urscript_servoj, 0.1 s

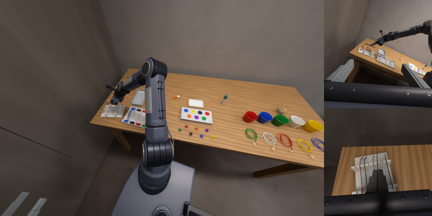R joints 59 37 28 90 8 18 113, 550 -480 96, 65 12 -75, 20 -98 1, 0. L joints 14 33 -4 116 72 76 47, 427 86 229, 16 -99 -7, -93 -17 33, 110. Torso joints 517. Camera -2 -73 725, 20 -60 -78, -94 -33 0
servoj([1.0344, 0.6493, 0.4942, 1.5795, 0.1319, 0.3163, 1.9675]) # right
rq_move(254) # right
servoj([0.2495, 0.5839, -0.0784, 2.0174, 1.2566, 1.3236, 0.8289]) # left
rq_move(0) # left
set_torso([0.517])

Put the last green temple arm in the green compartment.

servoj([1.0750, 0.5115, 0.4804, 1.8703, 0.2497, -0.0129, 2.0639]) # right
rq_move(255) # right
